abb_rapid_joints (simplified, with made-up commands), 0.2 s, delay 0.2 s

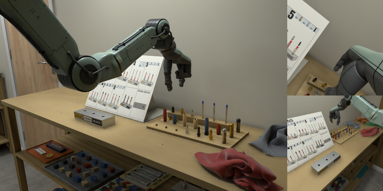R joints -18 29 85 1 -76 -2, 722 237 163, 2 1 -100, 94 34 2, 35, tips 20 17 149, 20 90 150, 8 52 90, -13 48 80. Torso joints 766. Camera 134 -702 414, 41 88 -26, 90 -43 -4
MoveAbsJ [-18.3,29.0,85.4,1.1,-76.1,-1.5], v10, fine, tool0;
g_MoveTo 35.3;
Set_thumb [19.7,17.0,148.8];
Set_index [20.0,90.4,150.1];
Set_middle [7.8,52.5,89.7];
Set_ring [-13.2,48.2,79.6];
Set_torso [766.5];

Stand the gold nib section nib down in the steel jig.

MoveAbsJ [-14.5,29.1,73.9,8.3,-64.2,-13.1], v300, fine, tool0;
g_MoveTo 14.4;
Set_thumb [19.5,33.0,148.8];
Set_index [20.1,78.5,150.2];
Set_middle [7.8,52.6,89.7];
Set_ring [-12.9,48.1,80.1];
